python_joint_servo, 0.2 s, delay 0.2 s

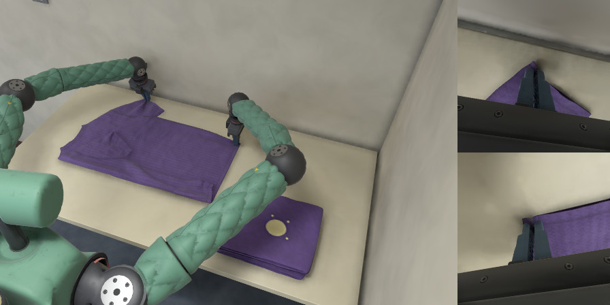R joints 109 34 -123 79 -70 71 -52, 929 -258 14, 0 0 -100, -100 2 0, 5. L joints 100 26 -114 60 100 -66 32, 1068 235 16, 24 0 -97, -1 -100 0, 4. Torso joints 474. Base. Camera -267 -603 1192, 68 21 -71, 33 -94 3
right.servo_j([1.901, 0.597, -2.151, 1.385, -1.219, 1.245, -0.900])
right.gripper.move(0.005)
left.servo_j([1.753, 0.460, -1.991, 1.053, 1.749, -1.145, 0.554])
left.gripper.move(0.004)
torso.move(0.474)
base.move(0.000, 0.000, 0.000)

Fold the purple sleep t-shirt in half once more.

right.servo_j([1.901, 0.601, -2.152, 1.396, -1.222, 1.242, -0.895])
right.gripper.move(0.004)
left.servo_j([1.751, 0.464, -1.992, 1.060, 1.746, -1.142, 0.558])
left.gripper.move(0.005)
